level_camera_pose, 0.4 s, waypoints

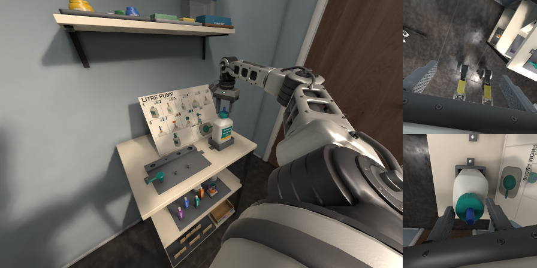R 111 278 604, 0 100 0, -79 0 62, 56. L -421 136 92, 0 100 0, 65 0 76, 110. Base. Head -49 34. Camera 469, 0 55 83, 100 0 0
R528570401500600500421500562056 L395534273500600500565500576110 B500500500 E500500

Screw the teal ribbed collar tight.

R528570401500600500402500479056
